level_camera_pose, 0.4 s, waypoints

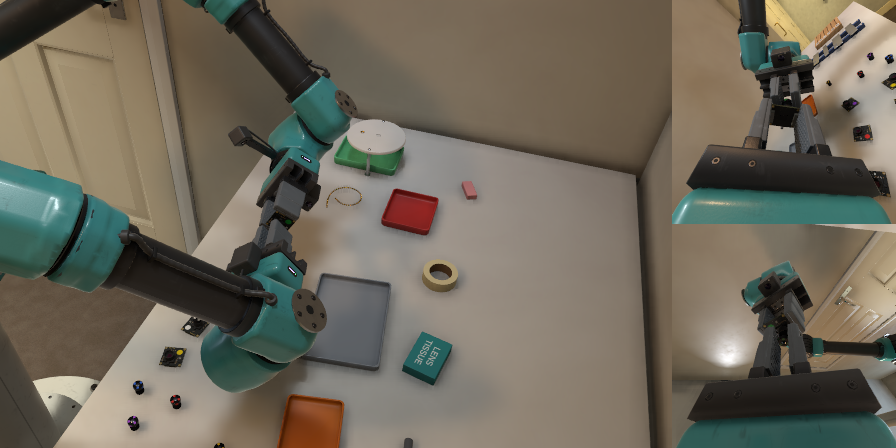R -69 586 612, 10 0 100, -81 59 8, 13. L -63 583 652, -10 0 -99, -53 85 5, 31. Camera 765, 2 67 74, 100 -3 0
R483647403510500600419559508013 L484646413490500401447585505031

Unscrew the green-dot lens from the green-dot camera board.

R483646403509500600400502510024 L484646413489499401505600499000
